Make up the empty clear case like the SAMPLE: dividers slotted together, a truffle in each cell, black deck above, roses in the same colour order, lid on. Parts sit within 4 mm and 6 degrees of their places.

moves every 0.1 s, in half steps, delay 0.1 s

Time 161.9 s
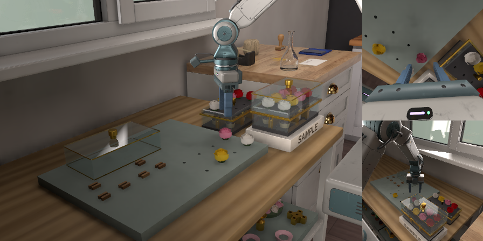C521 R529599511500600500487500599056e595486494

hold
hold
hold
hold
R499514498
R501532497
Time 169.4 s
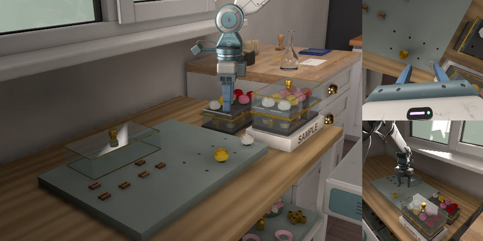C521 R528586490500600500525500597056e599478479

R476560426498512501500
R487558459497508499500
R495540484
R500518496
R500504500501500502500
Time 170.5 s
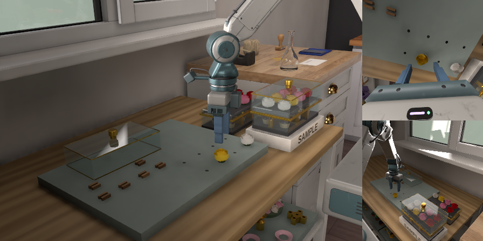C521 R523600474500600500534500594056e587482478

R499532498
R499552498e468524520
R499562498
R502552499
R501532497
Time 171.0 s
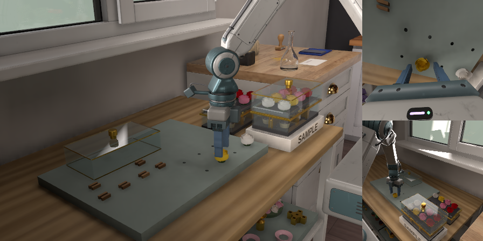C521 R523612474500600500534500594056e580488481

R500512500
hold
hold
R500498500500500500478
hold
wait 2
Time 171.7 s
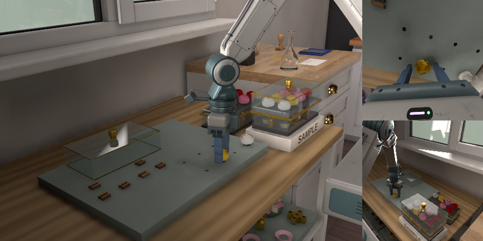C521 R523614474500600500533500594056e578488482

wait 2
R500500500500500500494
hold
R500498500
R500484500
R500466500
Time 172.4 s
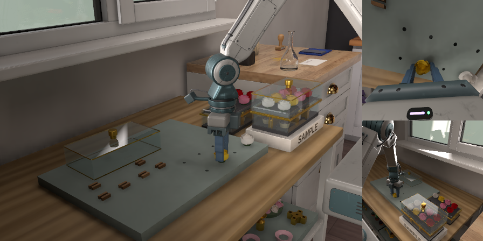C521 R523613474500600500533500594038e579488481

R502436503500504500500
R502410508500510500500
R504398518500518500500
R508400533499524498500
R514410554499530498500
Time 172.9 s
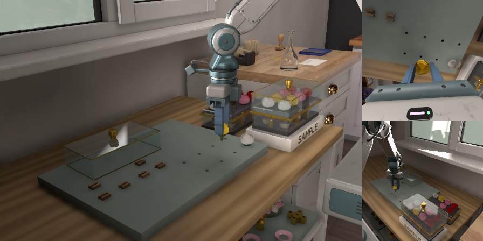C521 R523593476499600500542500591038e590481477

R520422572500534500500
R523442587500536500500
R525462595499538498500
R525480599499538498500
R526490601502538499500
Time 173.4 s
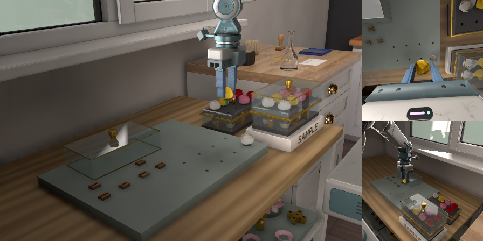C521 R530577500500600499571501570038e602476475

R527496598502538499500
R527500598500538500500
R526504601500538500500
R527508603500538500500e501516544
R528512604502538499500e500520549
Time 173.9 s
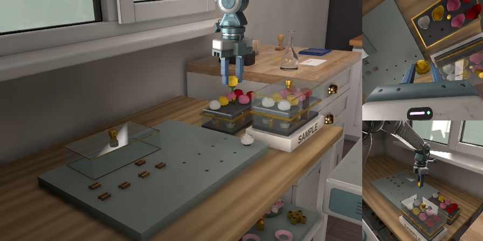C521 R537577526500600499591501542038e602479484

R528518604502536499500
R527532598500532500500
R524546589500528500500
R518548560503520501500
R509542530503512501500
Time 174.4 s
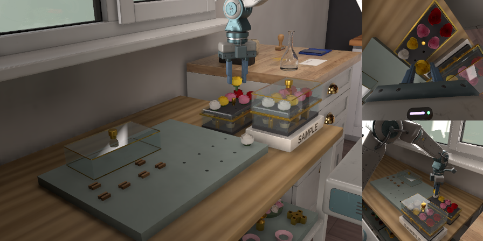C521 R543586549500600499599500516038e600486497

R502524508
R501508502500502500500
R499500498
hold
hold
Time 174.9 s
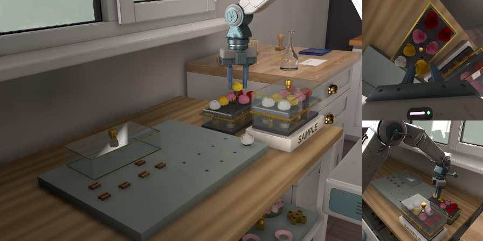C521 R543589550500600500599500513038e599487499

hold
R499516498
R496536498
R496548498
R499550498
R500540500
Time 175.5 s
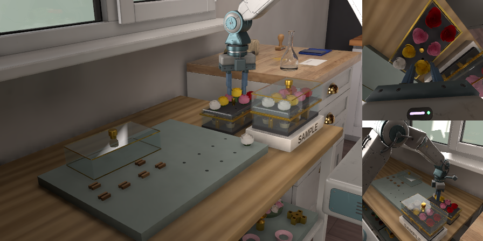C521 R543595550500600500599500513038e597489501

R500530500
R500522500
R500520500
R500512500
hold
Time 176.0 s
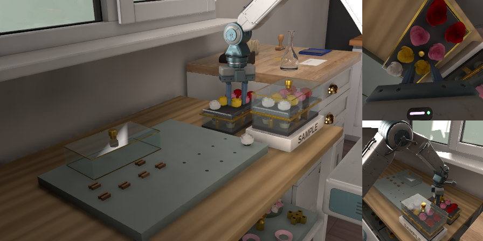C521 R543603550500600500599500513038e594492504

hold
R502504499500500500510
R502504499500500500507
hold
hold
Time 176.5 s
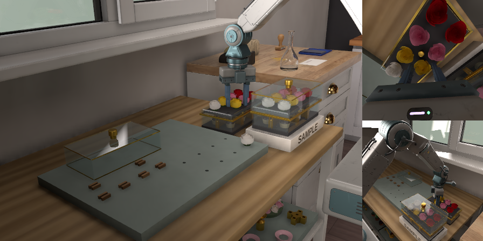C521 R543604550500600500599500513046e594492504

R500488500
R498470501
R499442494500500500511
R500414484
R500406462
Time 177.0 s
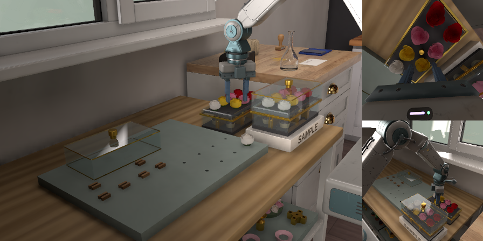C521 R543595549500600500599500513056e597487499

R501420436
R501444410
R502464396
R502484391
R500498388
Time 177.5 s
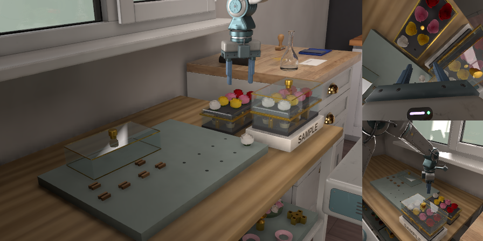C521 R543579529499600500599501513056e604477481

R501514390
R501532394
R501556410
R501578432e478508514
R501582455
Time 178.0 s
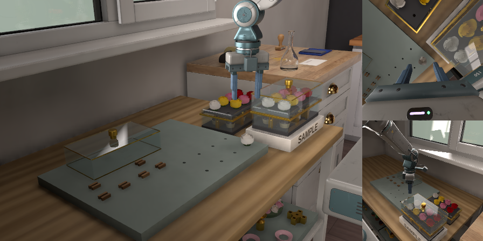C521 R543588502500600501599500513056e603475473

R501568478
R501542490
hold
R500502500
hold
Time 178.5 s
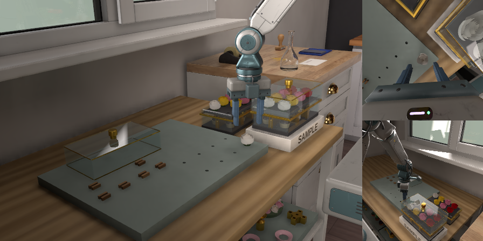C521 R543600498500600500599500513056e599477477

hold
hold
R500514504
R501532506
R502554503
R501562502
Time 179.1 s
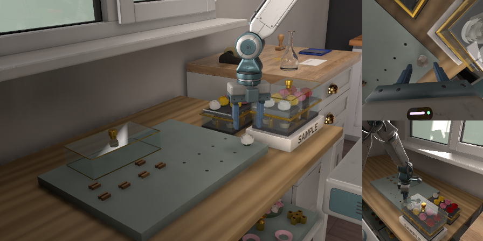C521 R544606499500600500599500513056e595480481

R500552500
R500530500
R502512499
hold
hold
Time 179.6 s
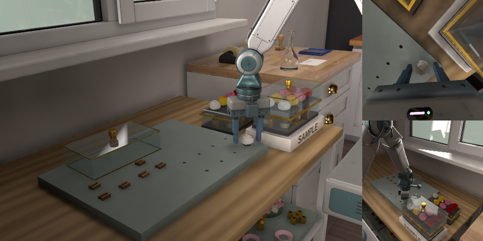C521 R544614499500600500599500513056e590483484

R500500500500500500478
hold
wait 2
R500498500500500500495
R498484501
R498464501
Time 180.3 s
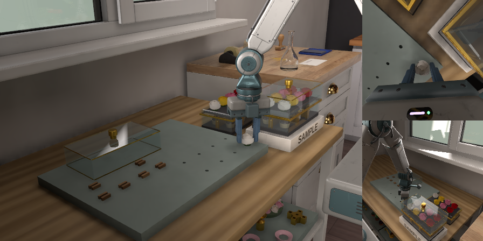C521 R544614499500600500599500513037e591482483

R500434504
R500410507
R496398524
R492402540
R485422568
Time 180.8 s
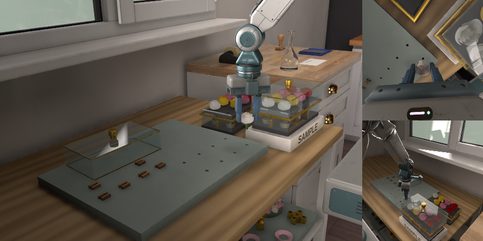C521 R543593502499600500599501513037e603475475

R481444589
R479472604
R479492609
R479508609e475536571
R479518604
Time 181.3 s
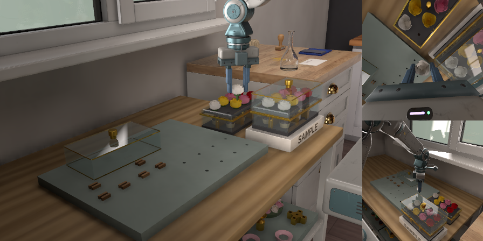C521 R538583526500600499599500513037e599481487

R486528577
R491530543
R496518516
hold
hold
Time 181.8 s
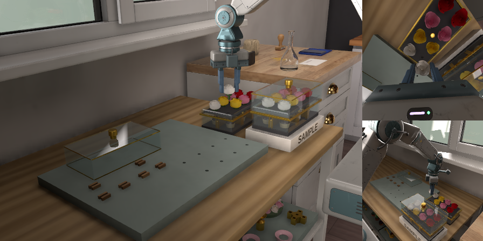C521 R535589540500600500599500513037e596486496

R499500498
hold
hold
hold
R499518498
R499536498
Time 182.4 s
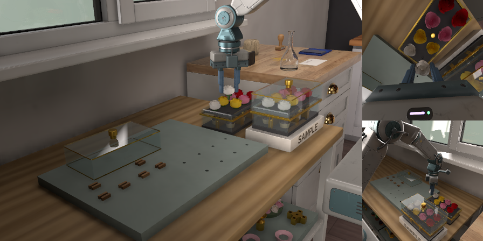C521 R535589540500600500599500513037e595486496

R499550498
R502548499
R502540499
R500530500
R499524498
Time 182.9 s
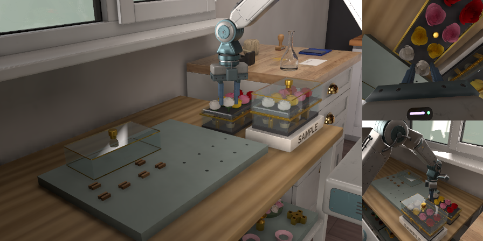C521 R535600540500600500599500513037e592490499

R499520498
R499512498
hold
hold
R500500500498500501510
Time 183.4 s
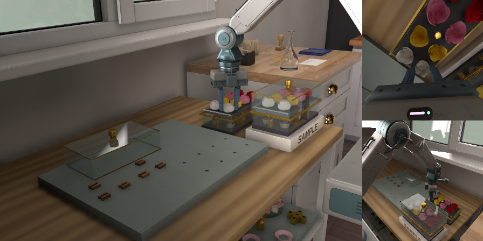C521 R535604540500600500599500513037e591491500

R500500500498500501508
hold
hold
R500490500
R500470500
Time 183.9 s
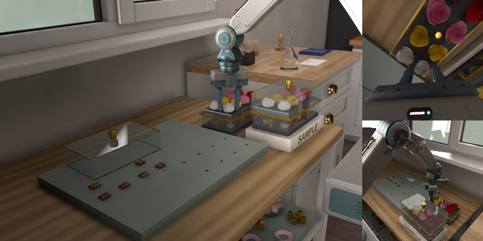C521 R535603540500600499599501513045e591491500

R493442497
R482416490502494499500
R462412476503490501500
R437428461501486502500
R417452448501482502500
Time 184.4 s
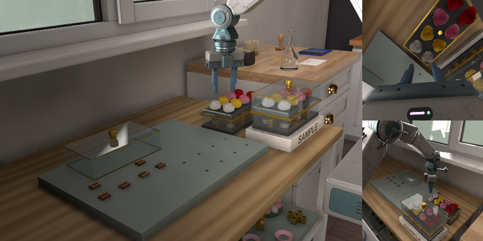C521 R529586536499600501598501518045e594486494

R406470442504478502500e466510490
R404484439504478502500
R405494441504476502500
R403498440505476504500
R404498439505476504500
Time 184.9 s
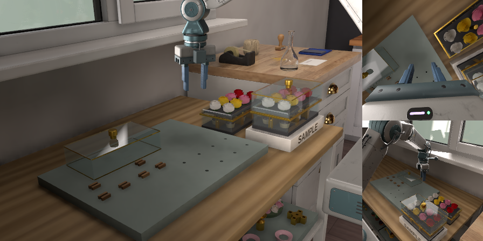C521 R502580519496600504592502539045e581490490

R404500439505476504500
R404502439504474502500
R404502439504474502500
R404504439505476504500
R403506440505478504500
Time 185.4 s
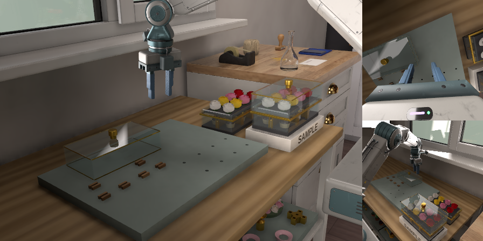C521 R477580504493600506581502559045e564501485

R403508440504478502500
R405514441505480501500
R408522441505482501500
R423528451504486502500
R448534468502490503500
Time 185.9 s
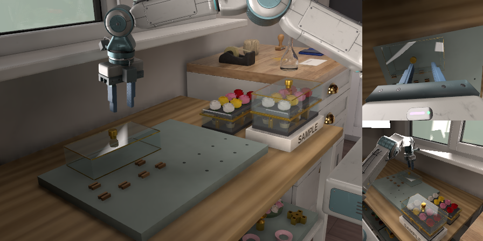C521 R454583489491599508570500572045e549517477

R476526487502494503500
R492510498
hold
hold
R500500500
R499500498
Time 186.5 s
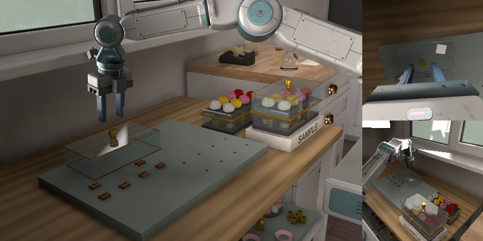C521 R449588487489599509567500574045e543526474

hold
hold
hold
R501512497
R501528495
R502548496e497510511
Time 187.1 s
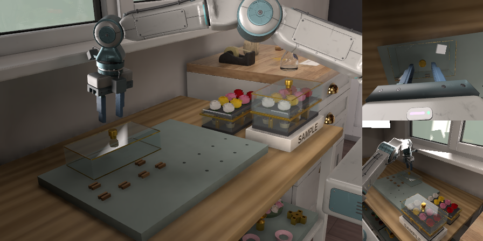C521 R449589486489599509567501574045e543526474

R501558497
R502548499
R502528499
R501512502
R501504502
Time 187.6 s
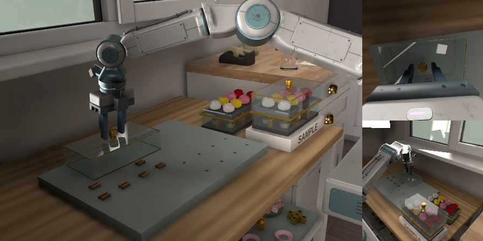C521 R449600485489599509567500574045e542528475

R500500500
hold
R500498500500500500460
R500500500500500500460
R500500500500500500460
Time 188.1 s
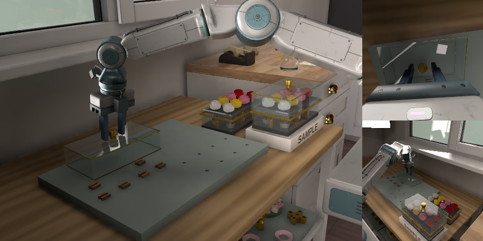C521 R449601486489599509567500574045e542528475

R500500500500500500477
R500496500
R500482500
R504462502
R514430512500498500500
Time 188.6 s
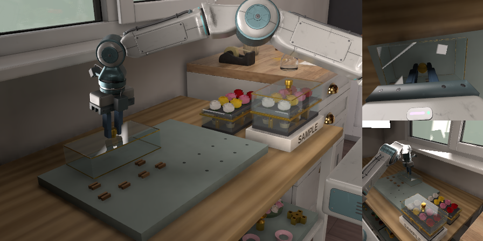C521 R449599486489599509567500574023e542528475

R532410525
R551412542
R569432556500498500500
R582456569
R589472573
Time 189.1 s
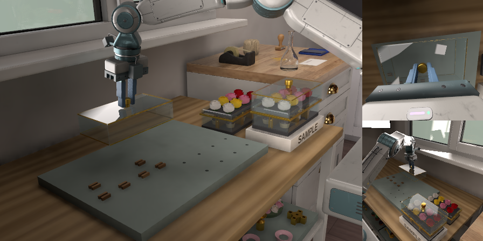C521 R464579497489599509566500575023e556508482

R591486573500498500500e575442543
R590494571e573450540
R590496571499498498500
R590496571499498498500
R591498573500498500500
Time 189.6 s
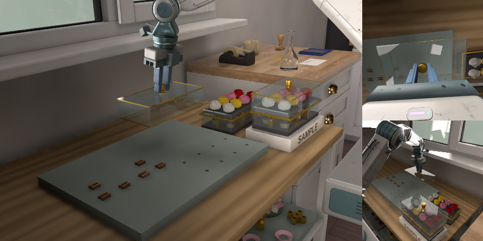C521 R485578514489599508565501576023e572497490

R591498576500498500500
R591496573500498500500
R591498573502498499500
R591498573502498499500
R590498574
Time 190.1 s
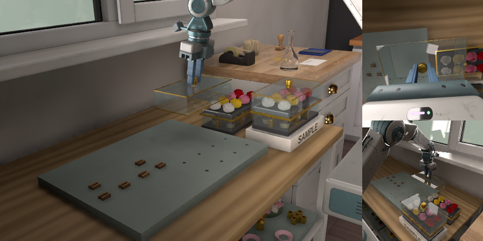C521 R512578536489599509563500578023e592488496

R590498574500498500500
R591500573e553492522
R591502573
R588504571
R568506554
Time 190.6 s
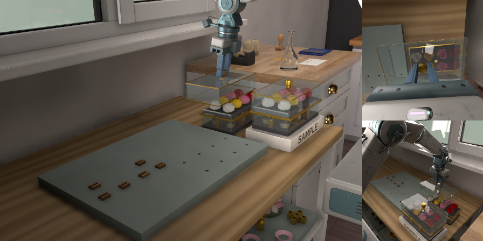C521 R533578553489599508562501579023e603486500

R546506537
R523504519502498499500
hold
R500498500500500500500
R499498498
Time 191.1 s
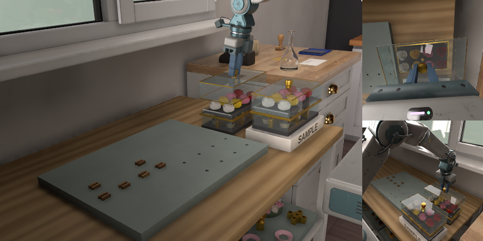C521 R542580560489599509561500579023e608486502

hold
hold
hold
hold
R502518499
R502538499
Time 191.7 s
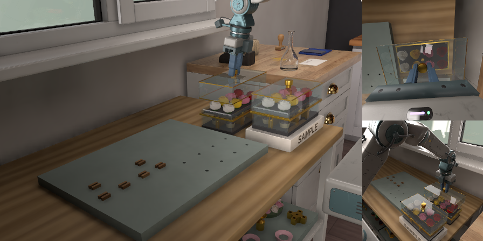C521 R542580560489599509561500579023e608486502

R502546499
R500538500
R502530499
R500524500
R499518498
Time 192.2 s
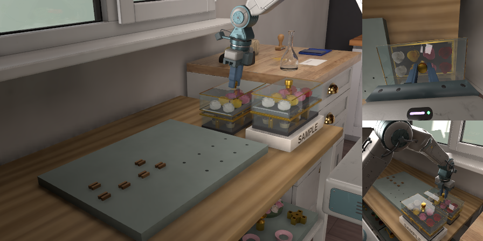C521 R542591560489599508562500579023e606489506

R499514498
R500508500
R502502499
hold
hold
R500504500500500500515
